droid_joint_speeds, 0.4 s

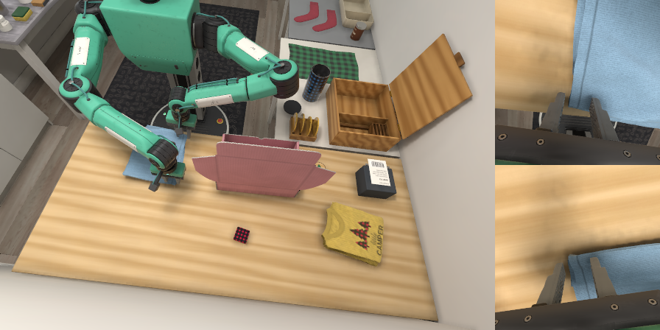R joints 88 -12 -90 52 -94 93 64, 655 159 39, 0 -8 -100, 0 -100 8, 36. L joints 106 46 -113 132 88 -69 85, 440 153 35, 5 -9 -99, 0 -100 9, 36. Torso joints 514. Base. Camera 991 431 888, -46 1 -89, -10 99 7

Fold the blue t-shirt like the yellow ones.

[-0.04, -0.01, -0.03, -0.02, -0.02, -0.04, 0.00, 0.67, -0.07, -0.01, -0.03, 0.01, -0.10, 0.03, 0.04, 0.68, 0.000, 0.000, 0.000, 0.000]
